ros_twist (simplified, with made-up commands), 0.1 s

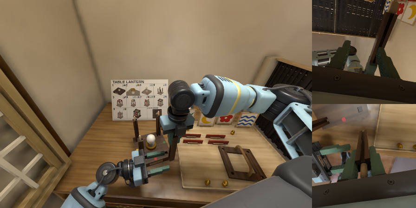R 367 -185 1071, 0 1 -100, -4 -100 -1, 21. L 333 -132 1008, -7 -100 0, 100 -7 0, 52. Base. Camera 104 -27 1454, 78 -25 -57, -30 -95 0

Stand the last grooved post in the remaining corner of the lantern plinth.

right_twist: {linear: {x: 0.159, y: -0.016, z: -0.056}, angular: {x: -0.01, y: -0.01, z: 0.10}}
right_gripper: {position: 0.000}
left_twist: {linear: {x: 0.000, y: 0.000, z: 0.000}, angular: {x: 0.00, y: 0.00, z: 0.00}}
left_gripper: {position: 0.052}
cmd_vel: {linear: {x: 0.000, y: 0.000}, angular: {z: 0.00}}
